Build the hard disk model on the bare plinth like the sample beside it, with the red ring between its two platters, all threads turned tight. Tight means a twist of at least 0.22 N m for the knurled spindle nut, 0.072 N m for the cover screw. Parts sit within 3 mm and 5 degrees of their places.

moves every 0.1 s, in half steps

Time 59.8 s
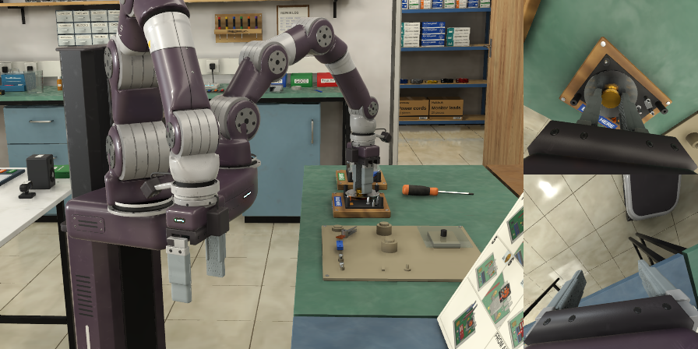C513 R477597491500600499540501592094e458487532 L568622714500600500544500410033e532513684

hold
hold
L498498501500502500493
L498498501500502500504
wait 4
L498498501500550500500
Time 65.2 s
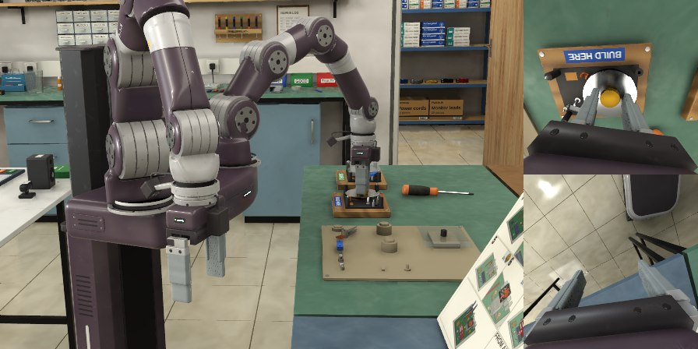C513 R477597491500600499540501592094e458487532 L568622714500600500519500598042e532512685

L499498498500380500500
L498498501500380500500
L498498501499380498500
L497498500499382498500
L499498498500380500500
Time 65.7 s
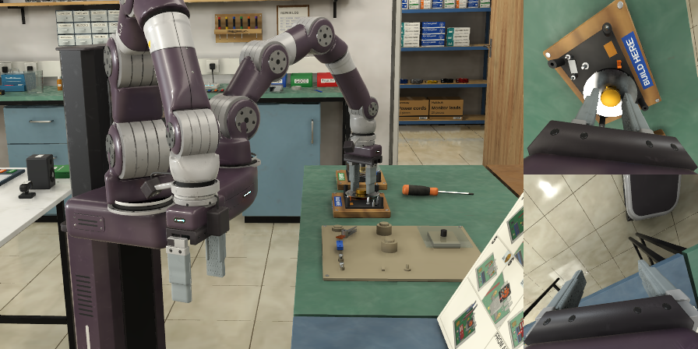C513 R477597491500600499540501592094e458487532 L568622714500600500420500561042e532513685

L499498498500380500500
L499498498500378500500
L497498500500380497500
L497498500500380497500
L497498500499380498500
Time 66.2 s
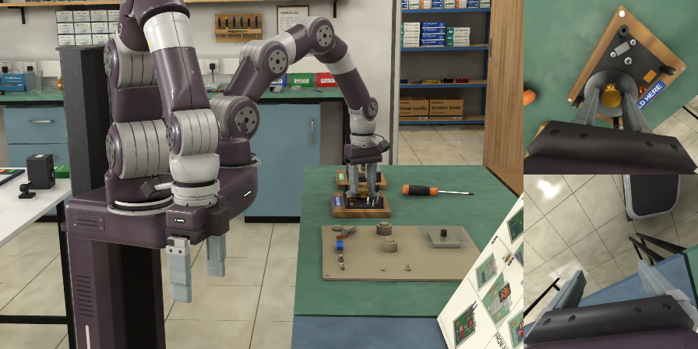C513 R477597491500600499540501592094e458487532 L568622714500600500406500465042e532512684

L500498500500380500500
L500498500500380500500
L499498498500380500500
L497498500499380498500
L497498500500380497500
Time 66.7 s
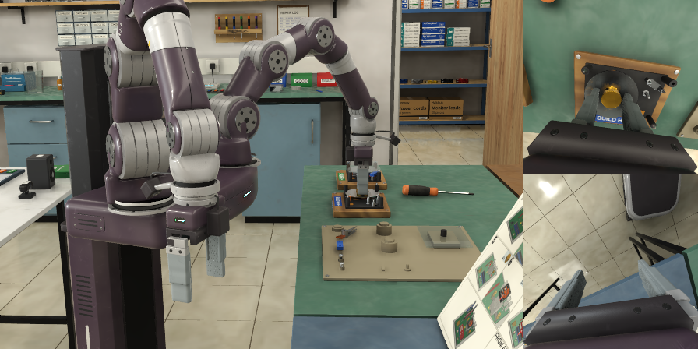C513 R477597491500600499540501592094e458487532 L568622714499600500490500401042e532513684

L499498498500386500493
L499498498500428500500
L500498500500474500493
hold
hold
hold
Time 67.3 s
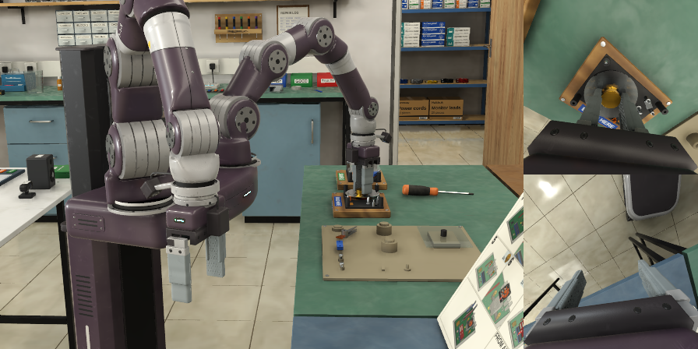C513 R477597491500600499540501592094e458487532 L568622714499600500543500410033e532513684

L498498501502550499493
L498498501502600499504
L498498501501618502500
L498498501501620502500
L498498501500622500500
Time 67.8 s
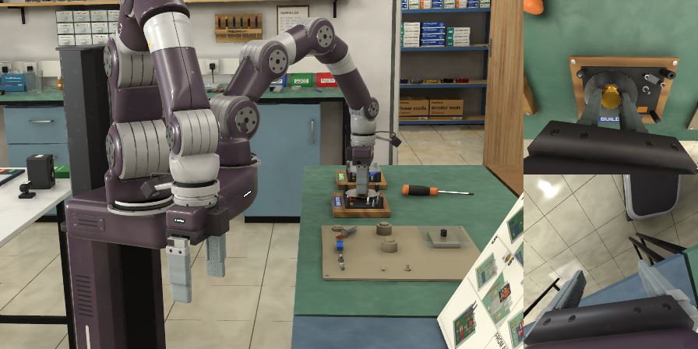C513 R477597491500600499540501592094e458487532 L568622714499600500465500406033e532513684

L498498501500620500500
L500498503500620500500
L500498503500620500500
L500498503500622500500
L500498503502622499500
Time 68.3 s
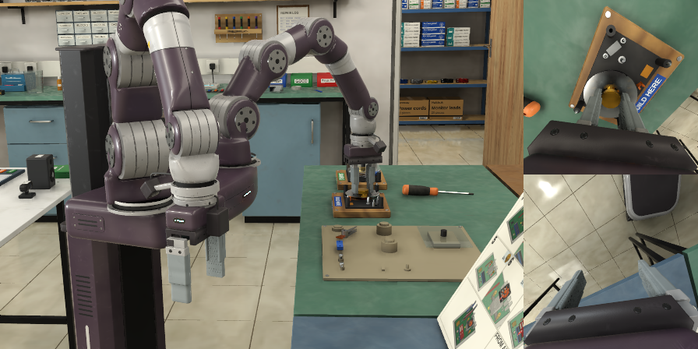C513 R477597491500600499540501592094e458487532 L568622714499600500400499490033e532513684

L500498503502620499500
L500498503502622499500
L500498503500620500500
L501498502501620502500
L501498502502620499500
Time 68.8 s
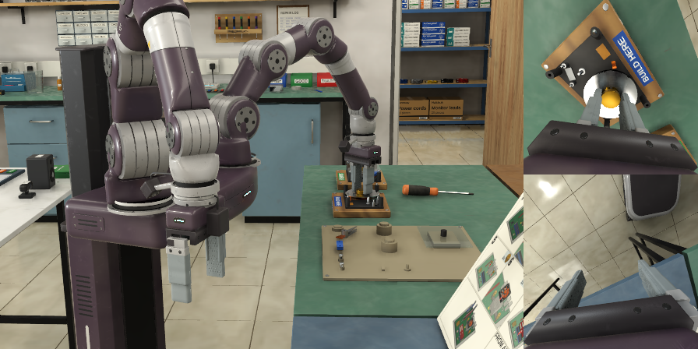C513 R477597491500600499540501592094e458487532 L568622714499600499448500585033e532513684

L501498502502620499500
L501498502502620499500
L501498502502620499500
L501498502502620499500
L501498502502622499500
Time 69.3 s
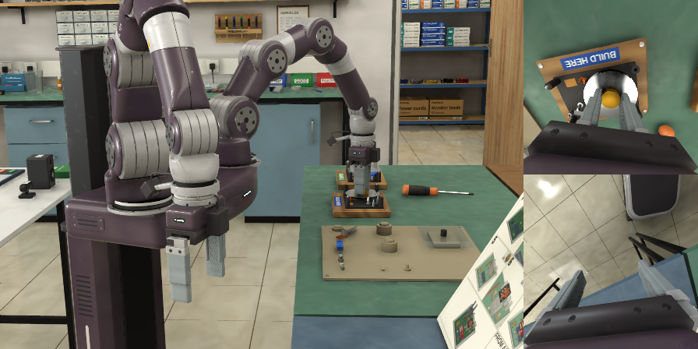C513 R477597491500600499540501592094e458487532 L568622714500600499543501590033e532513684

L501498502502620499500
L501498502502620499500
L500498500502622499500
L500498500502622499500
L500498500502620499500
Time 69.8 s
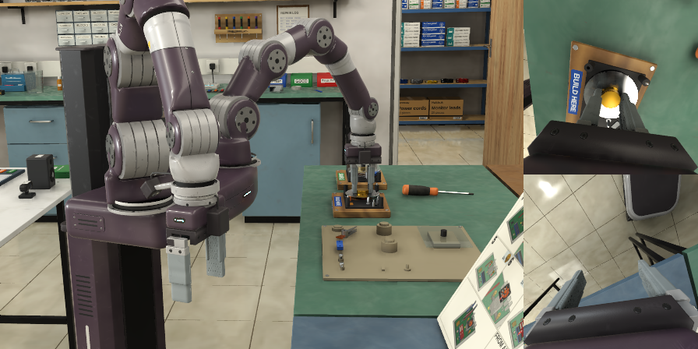C513 R477597491500600499540501592094e458487532 L568622714499600500599501489033e532513684

L500498500502610499500
L500498500500572500500
L500498500500526500500
hold
hold
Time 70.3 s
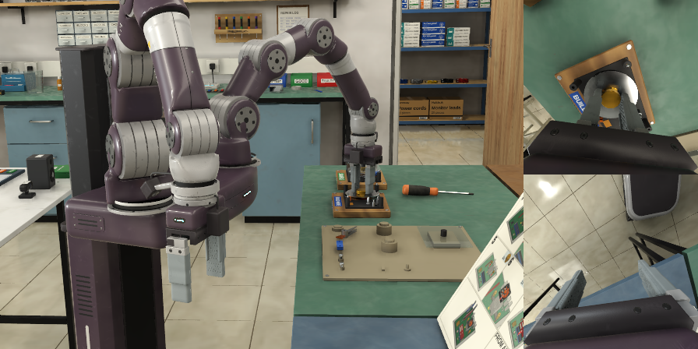C513 R477597491500600499540501592094e458487532 L568622714499600500580500440033e532513684

L500498500502500499510
L500498500502500499509
L498498501500500500500
L497498500
L497498500500476500500
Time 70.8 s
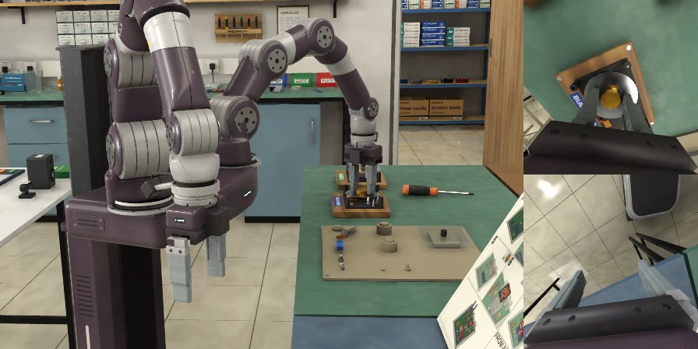C513 R477597491500600499540501592094e458487532 L568622714499600500581500441042e532513684

L499498498500432500500
L499498498500402500500
L499498498500394500500
L497498500499392498500
L498498501500392497500
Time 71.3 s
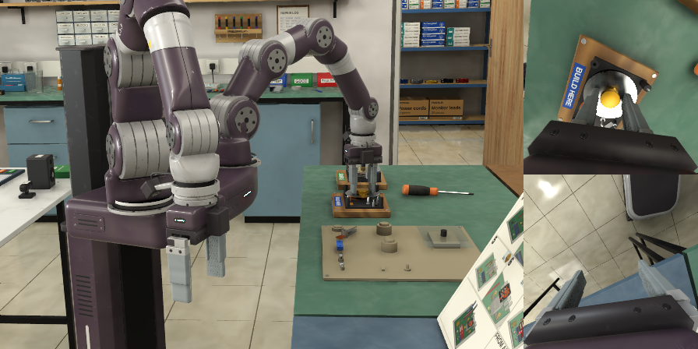C513 R477597491500600499540501592094e458487532 L568622714500600500598500518042e532513684

L498498501500392500500
L499498498500390500500
L499498498500392500500
L499498498500390500500
L497498500500392500500
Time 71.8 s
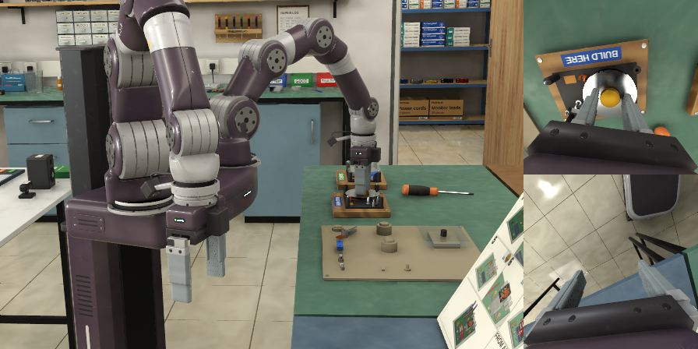C513 R477597491500600499540501592094e458487532 L568622714499600500528500596042e532513684

L497498500499392498500
L497498500499392498500
L499498498500392500500
L499498498500392500500
L500498500499390498500
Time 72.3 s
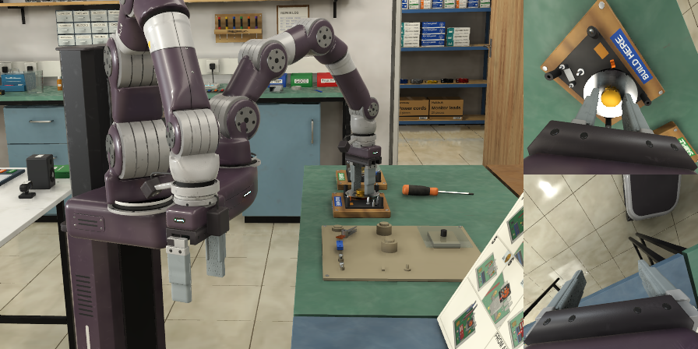C513 R477597491500600499540501592094e458487532 L568622714499600500442499581042e532513684

L498498501499392498500
L497498500500392500500
L497498500500414500493
L499498498500458500500
L500498500500490500493
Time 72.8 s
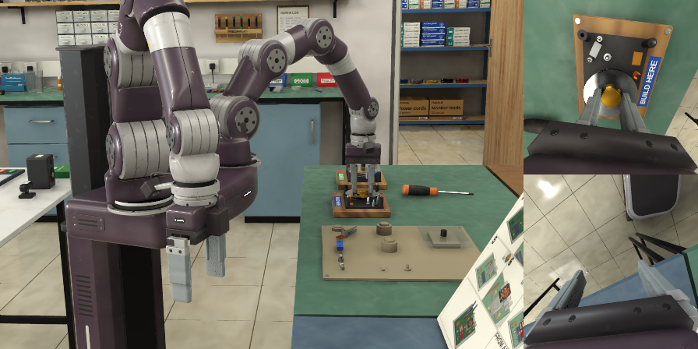C513 R477597491500600499540501592094e458487532 L568622714499600500401499515033e532513684

hold
L500498500
hold
L500498500500500497493
L500498500500500497504
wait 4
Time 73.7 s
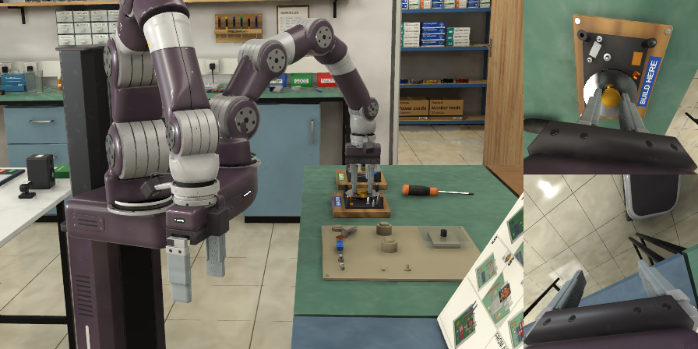C513 R477597491500600499540501592094e458487532 L568622714499600500401499516033e532513684

L500498500500546500500
L500498500500590500500
L500498500500608500500
L500498500500610500500
L500498500500610500500
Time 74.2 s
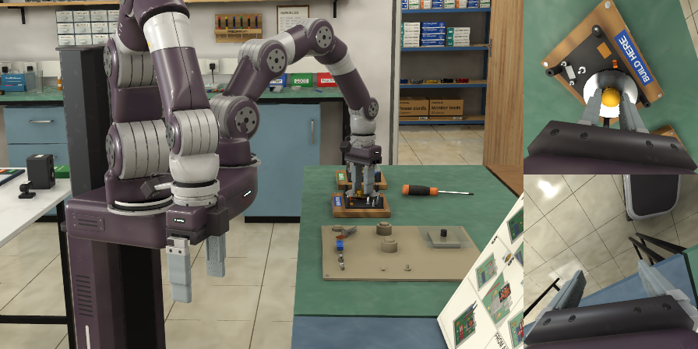C513 R477597491500600499540501592094e458487532 L568622714500600500444500583033e532513684

L498498501500608500500
L498498501500608500500
L498498501500608500500
L498498501500608500500
L498498501502608499500
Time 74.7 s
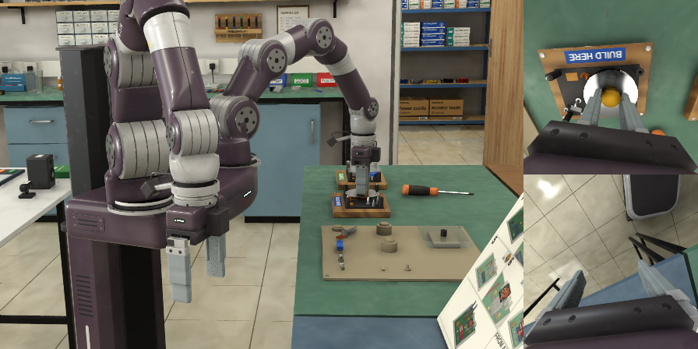C513 R477597491500600499540501592094e458487532 L568622714500600499540501592033e532513684

L498498501502610499500
L500498503503610500500
L500498503503612500500
L500498503500612500500
L500498503500612500500
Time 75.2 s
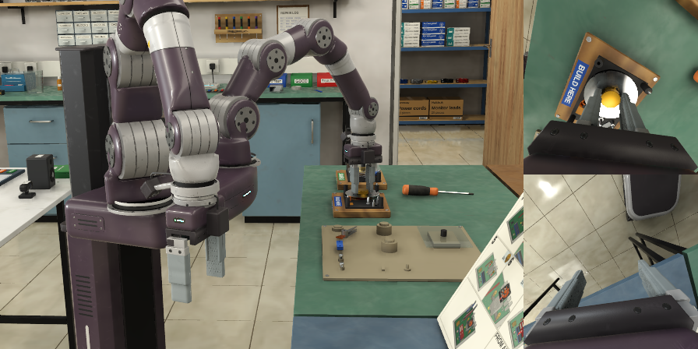C513 R477597491500600499540501592094e458487532 L568622714499600499599501515034e532514684

L500500500502612499500
Re500502500 L500498500502608499500e504494502
L499498498500602500500
L499498498500566500500
L499498498500526500500
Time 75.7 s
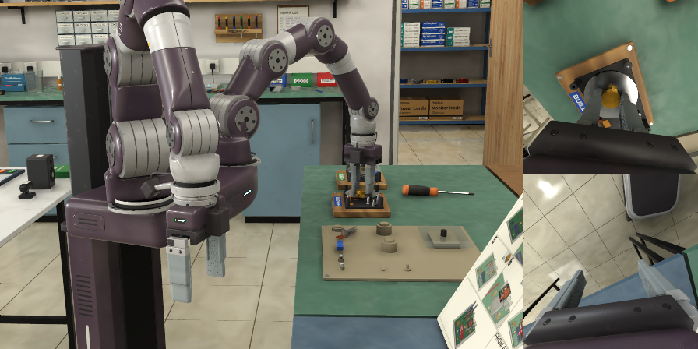C513 R477597491500600499540501592094e458487532 L568622714500600500580500440033e532513684

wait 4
L499498498
hold
L498498497
hold
hold
L498498497500500500510
hold
hold
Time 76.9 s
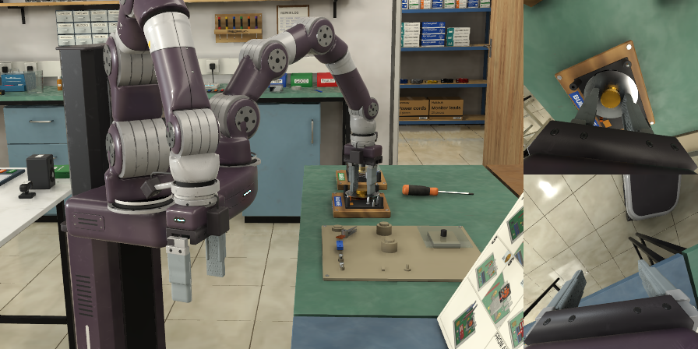C513 R477597491500600499540501592094e457487532 L568622714500600500580501440042e532513684

hold
hold
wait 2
L499480498
L498462497500500500493
L491452477
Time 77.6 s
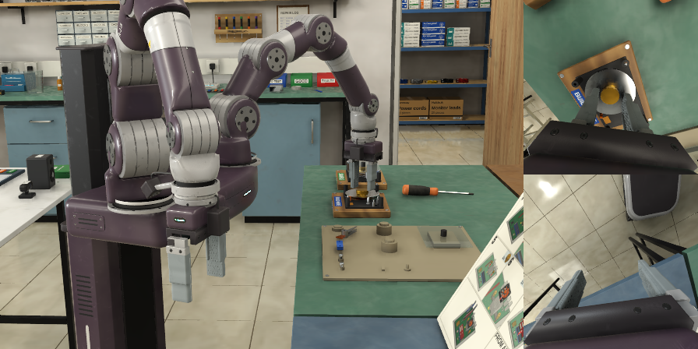C513 R477597491500600499540501592094e457487532 L568619714500600500580501440035e531510683

L484452453500500500493
L477468426
L474488406
L469502397
L469506397
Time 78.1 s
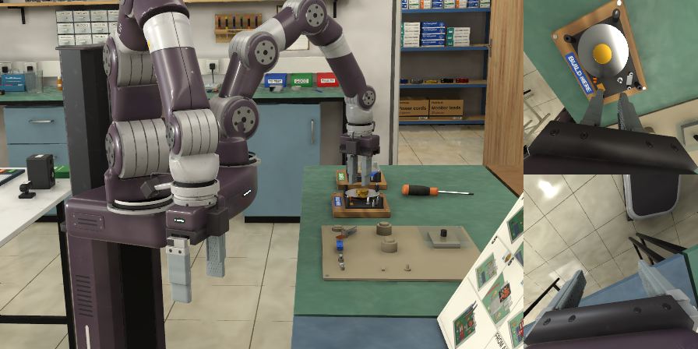C513 R477597491500600499540501592094e457487532 L563612694500600501580501440028e526500671

L469508397
L468508395498500501497
L467508396498500501497
L468508395
L468508395
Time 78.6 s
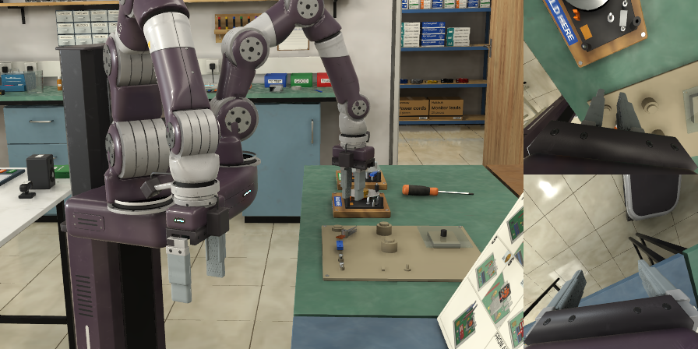C513 R477597491500600499540501592094e457487532 L555614667500600502580502440025e524495656

L468510395
L470512404496498501500
L473516416
L482522442
L489526466
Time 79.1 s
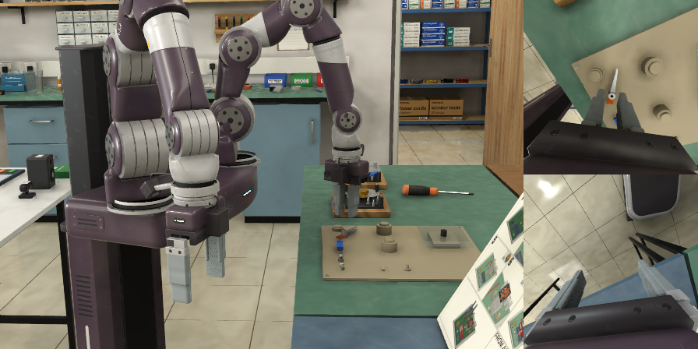C513 R477597491500600499540501592094e457487532 L548618644499600501580501440025e524495644

L497518485
hold
L497500500
L497498500500500500500
hold
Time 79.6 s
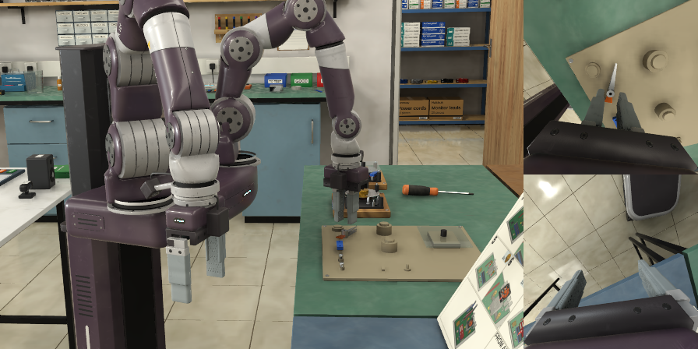C513 R477597491500600499540501592094e457487532 L548621642499600501580501440025e526497643

hold
L498500501
hold
L498504501
L498512501
L499518498
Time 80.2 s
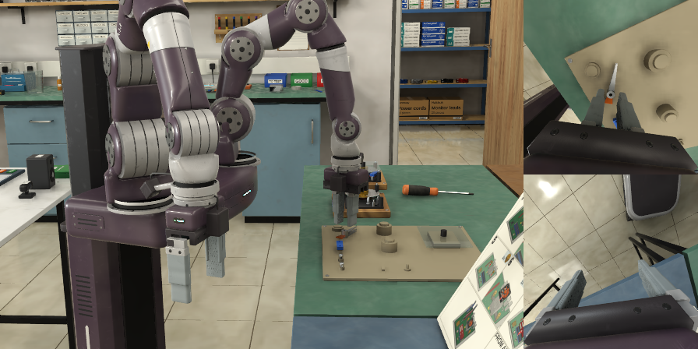C513 R477597491500600499540501592094e457487532 L548623642499600501580501441025e527498643

L500518500
L498518501499500498500
L498518501
L498514501
hold
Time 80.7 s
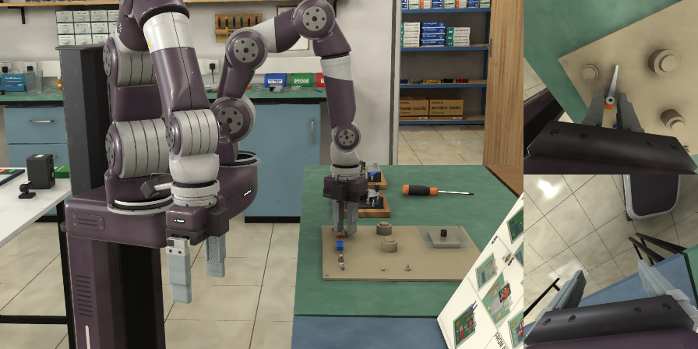C513 R477597491500600499540501592094e457487532 L548627642499600500580501441025e530502643

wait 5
L500498503
hold
hold
hold
L500500500500500500495
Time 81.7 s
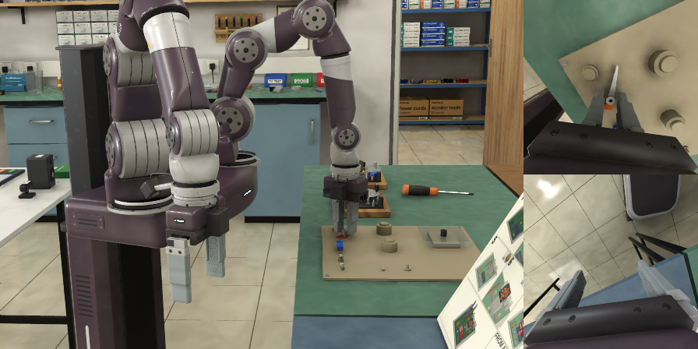C513 R477597491500600499540501592094e457487532 L548627642499600500580501441025e530502643

hold
L498500501500500500495
L498498501500500500495
L498498501500500500495
L498498501500500500495
hold
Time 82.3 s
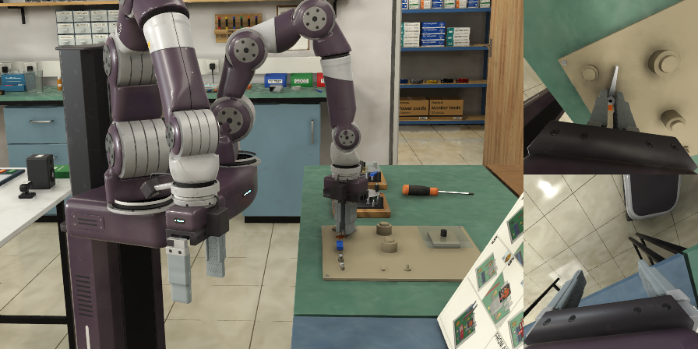C513 R477597491500600499540501592094e457487532 L548627643499600500580501440015e531502643

L498498501500500500495
hold
L500500500500500500504
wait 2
L498498501
L498490501
L498478501
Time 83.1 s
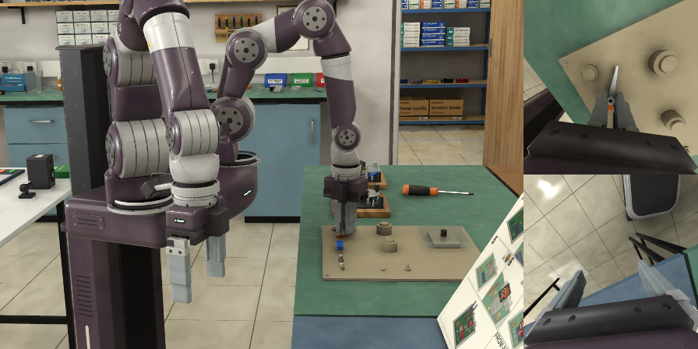C513 R477597491500600499540501592094e457487532 L548627642499600501580501440015e530501643

L498470501
L497468500
L501464504500490500500
L505460514500476500500
L511464536500460500500
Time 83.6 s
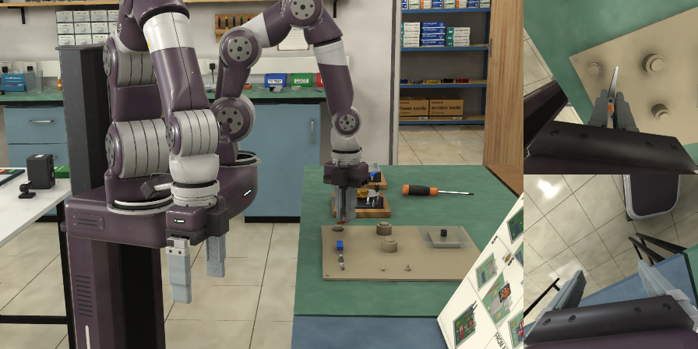C513 R477597491500600499540501592094e458487532 L549618644500600500585501447015e523495644

L522470563500444500500
L532480588500432500500
L535488600501430502500
L537492606503430500500
L540492606503430500500
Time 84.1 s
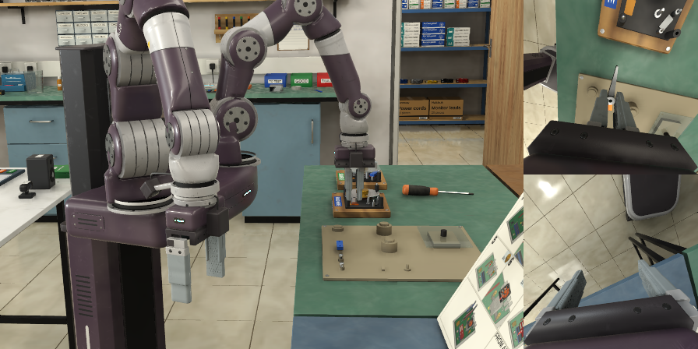C513 R477597491500600499540501592094e457487532 L557613665499600499600501504015e523495656

L539492605503430500500
L539492605502430499500
L537494601503430498500
L535500595503430500500
L527510574503430500500
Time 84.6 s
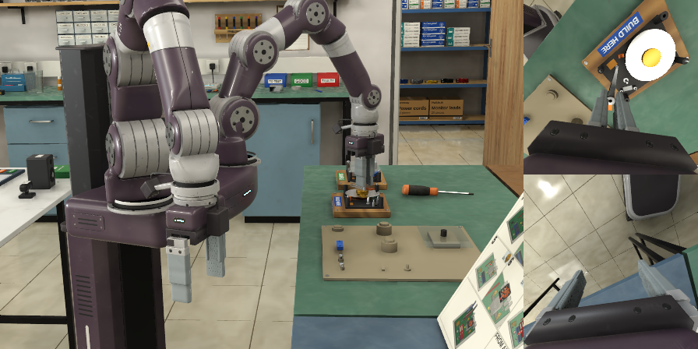C513 R477597491500600499540501592094e457487532 L567611692499600499577501563015e528500670

L518524546502430499500
L508524521502446499500
L500512507502474499500
L498502501
hold
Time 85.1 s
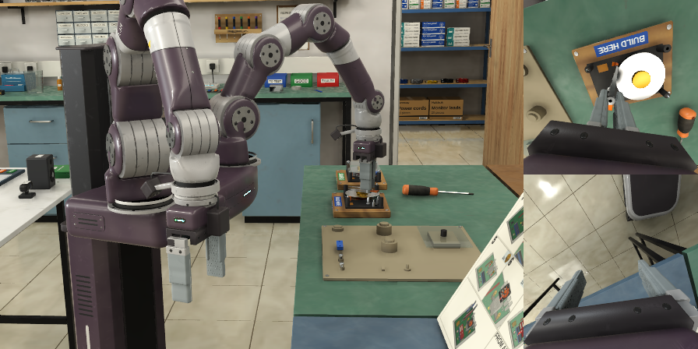C513 R477597491500600499540501592094e457487532 L569615698500600500549500587015e531505674

L499498498500500500500
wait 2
L497508500
L496516501501498502500
L498520501
L498520501
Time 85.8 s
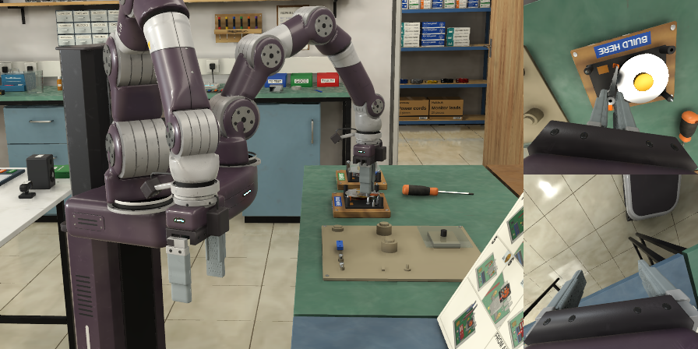C513 R477597491500600499540501592094e457487532 L569619698499600500548500588015e532507675

L498520501
L497520500
L497512500
hold
hold
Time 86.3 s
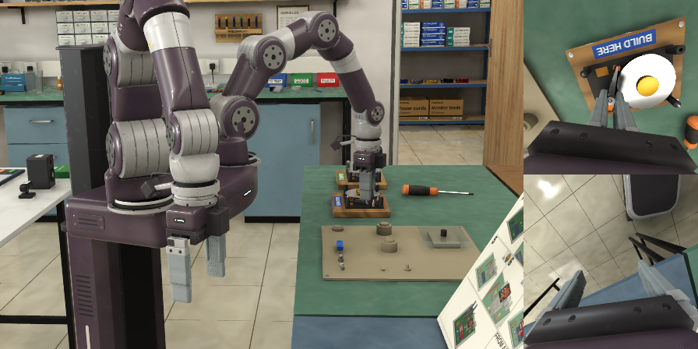C513 R477597491500600499540501592094e457487532 L569623698499600501548500588015e534509676

L498498501500500500510
L498498501500500500507
hold
hold
L499498498
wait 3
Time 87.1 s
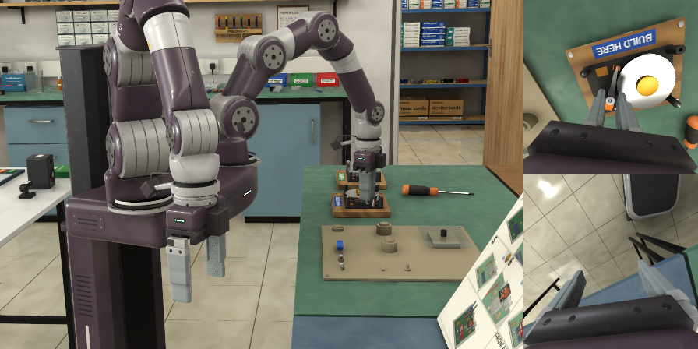C513 R477597491500600499540501592094e457487532 L569623698499600501548500588022e534509676

L497478500
L497458495500500500524
L489450471500494500500
L479454442500488500509
L469472414500486500500
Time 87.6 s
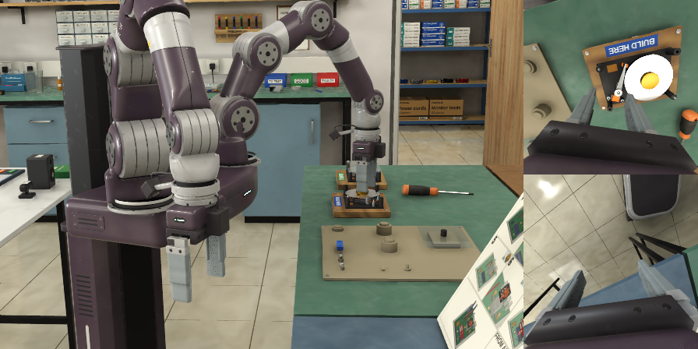C513 R477597491500600499540501592094e457487532 L567614692499600501544499590052e529502670

L463492399498486501500
L462504393498486501500
L462506393497486500500
L460508391497486500500
L460508391497484500500
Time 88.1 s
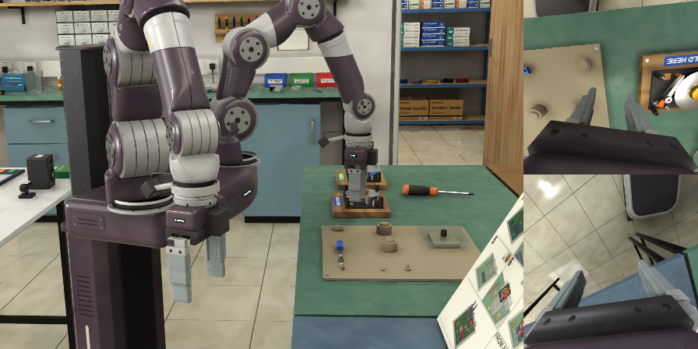C513 R477597491500600499540501592094e457487532 L558614665499600501532499595052e524495655

L460508391497484500500
L459508389498486501500
L459508389498486501500
L459508389496486501500
L462510397496486501500
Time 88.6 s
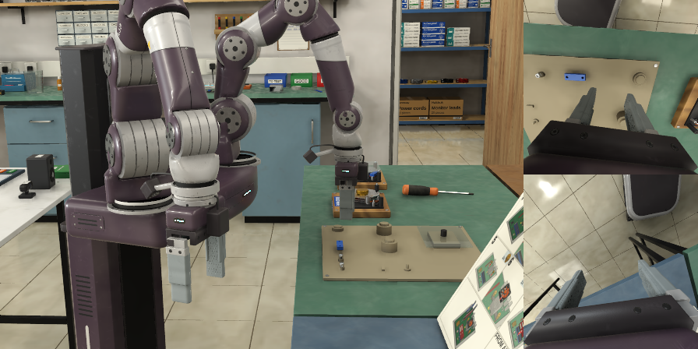C513 R477597491500600499540501592094e457487532 L549616639499600502520498598052e521494639

L466514406496486501500
L475522432496484501500
L487526460497486500500
L493518483497492500500
hold
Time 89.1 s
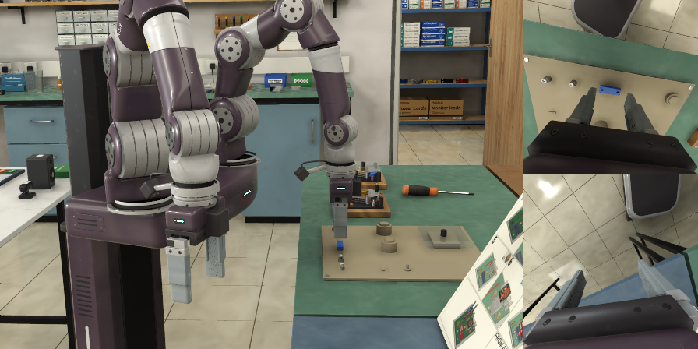C513 R477597491500600499540501592094e457487532 L543621621500600501507499600052e522497629

hold
L498500501
L500504500
L500520500
L498534501
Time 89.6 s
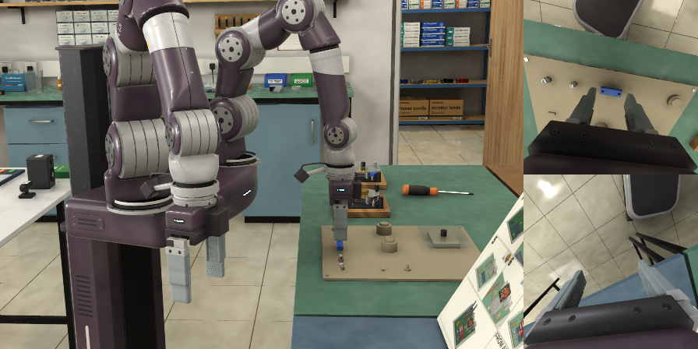C513 R477597491500600499540501592094e457487532 L543622621500600501507500600052e523499628

L500532503
L500520503
L498508501
hold
hold
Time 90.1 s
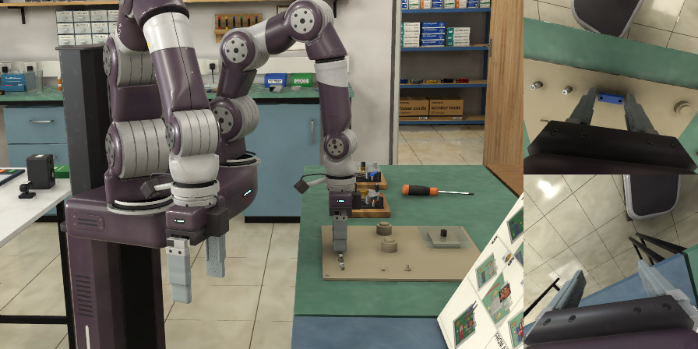C513 R477597491500600499540501592094e457487532 L542628621499600500507500600052e527503627

hold
L498498501500500500495
hold
L500500500500500500495
hold
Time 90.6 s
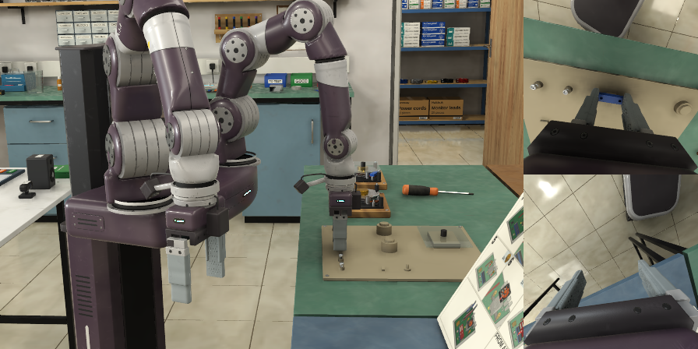C513 R477597491500600499540501592094e457487532 L542628621499600501507499600042e527503627

L500498503500500500495
L500498503
L498498501500500500495
L498500501500500500504
hold
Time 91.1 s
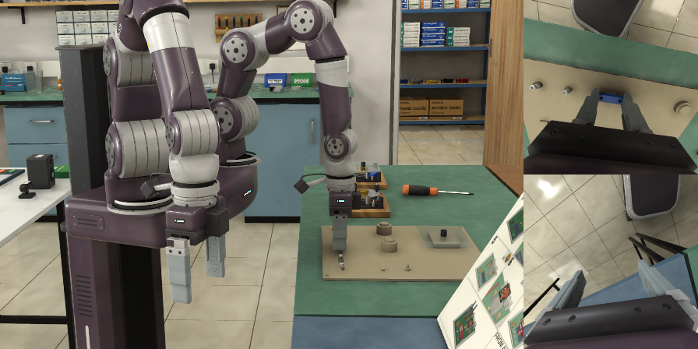C513 R477597491500600499540501592094e457487532 L542628621499600501507499600041e527503627

hold
L500484500
L500470500
L500464503
L499464508
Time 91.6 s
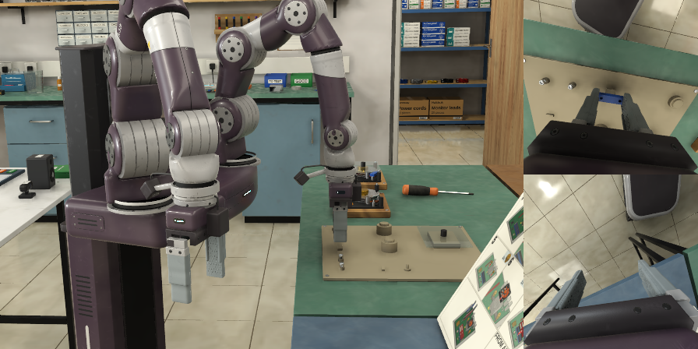C513 R477597491500600499540501592094e458487532 L543622621499600501507499600041e524499628

L509464528498506501500
L522466553500512500500
L533476579500514500500
L542486598502514499500
L546492607502514499500
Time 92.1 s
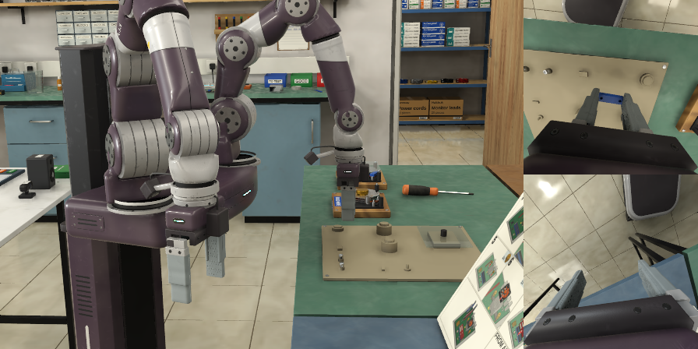C513 R477597491500600499540500592094e457487532 L550616639499600499518502598041e522494640

L545494610504514499500
L544494608504514499500
L544494608504514499500
L545494610504514499500
L545494610503514500500
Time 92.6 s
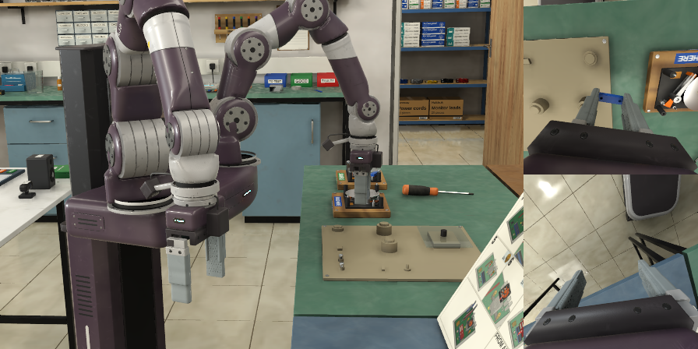C513 R477597491500600499540500592094e457487532 L561615664499600499529501596041e527497656

L546494607502516499500
L546494607503516498500
L541498601503514498500
L536504590503514500500
L526516562503514500500
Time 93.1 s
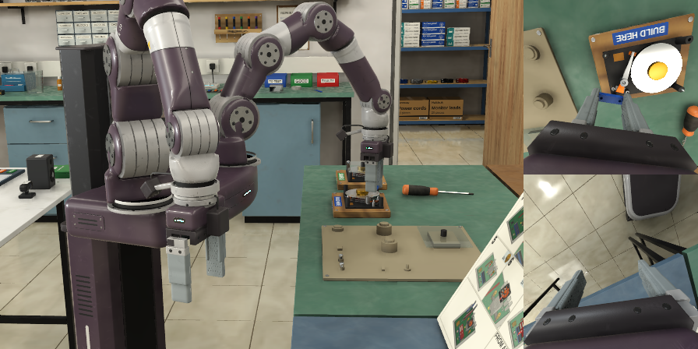C513 R477597491500600499540501592094e457487532 L573615692499600499543501590041e532504670

L515526536502514499500
L506520515
hold
hold
hold
